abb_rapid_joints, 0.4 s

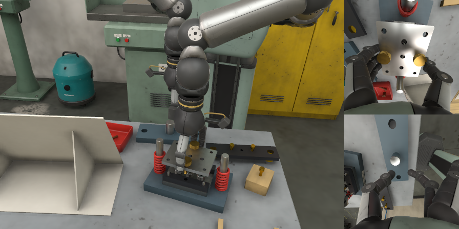R joints 129 18 -127 131 -51 15 -1, 383 -90 113, -1 -1 -100, -96 -28 1, 28, tips 0 -24 145, 23 102 130, 0 22 147, -23 101 131. L joints 110 4 -120 76 -66 26 -18, 594 18 108, 0 -1 -100, 100 0 0, 89, tips 0 55 145, 23 -52 147, 0 -52 146, -23 -52 147. Torso joints 696. Base. Camera 1183 179 610, -80 -28 -53, -34 94 2
T_ROB_R: MoveAbsJ [128.9,18.3,-126.5,130.6,-50.5,15.0,-0.6], vmax, fine, tool0;
T_ROB_R: g_MoveTo 27.6;
T_ROB_R: Set_thumb [0.0,-23.8,145.3];
T_ROB_R: Set_index [23.0,102.3,129.5];
T_ROB_R: Set_middle [0.0,21.6,146.9];
T_ROB_R: Set_ring [-23.0,100.7,130.9];
T_ROB_L: MoveAbsJ [110.3,3.8,-120.0,75.7,-66.4,26.4,-18.0], vmax, fine, tool0;
T_ROB_L: g_MoveTo 89.1;
T_ROB_L: Set_thumb [0.0,55.1,144.8];
T_ROB_L: Set_index [23.0,-51.7,147.1];
T_ROB_L: Set_middle [0.0,-51.7,146.4];
T_ROB_L: Set_ring [-23.0,-51.6,146.9];
Set_torso [696.2];
Set_base [0.0,0.0,0.0];

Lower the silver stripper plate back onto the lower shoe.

T_ROB_R: MoveAbsJ [128.7,18.0,-126.4,130.4,-50.5,15.0,-0.5], vmax, fine, tool0;
T_ROB_R: g_MoveTo 27.4;
T_ROB_R: Set_thumb [0.0,-23.7,145.4];
T_ROB_R: Set_index [23.0,102.4,129.8];
T_ROB_R: Set_middle [0.0,21.4,146.9];
T_ROB_R: Set_ring [-23.0,103.6,128.0];
T_ROB_L: MoveAbsJ [110.7,4.1,-119.9,76.2,-66.7,26.5,-18.1], vmax, fine, tool0;
T_ROB_L: g_MoveTo 74.1;
T_ROB_L: Set_thumb [0.0,6.5,134.3];
T_ROB_L: Set_index [23.0,-23.9,144.1];
T_ROB_L: Set_middle [0.0,-21.8,143.6];
T_ROB_L: Set_ring [-23.0,-21.2,144.7];
Set_base [0.2,0.0,0.0];
